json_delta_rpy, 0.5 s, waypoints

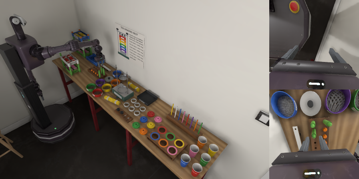R 589 -414 916, 0 0 -100, -98 18 0, 34. L 74 293 393, 0 0 -100, 0 100 0, 110. Base. Camera -591 -1790 2101, 60 45 -66, 60 -80 0

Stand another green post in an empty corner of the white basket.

{"right": {"position": {"x": 0.4, "y": 0.1, "z": -50.7}, "rotation": {"roll": 0.0, "pitch": -0.1, "yaw": 0.1}}}
